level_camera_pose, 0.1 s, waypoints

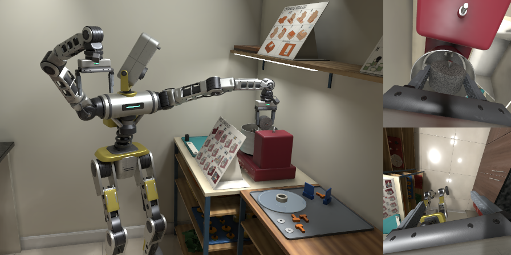R -362 232 1304, 0 100 0, -84 0 -55, 110. L 409 479 1813, 0 100 0, -98 0 -20, 75. Base. Camera 749, 1 27 96, 100 -2 0
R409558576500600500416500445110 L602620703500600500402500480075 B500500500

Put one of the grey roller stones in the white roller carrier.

L602633703500600500402500480065
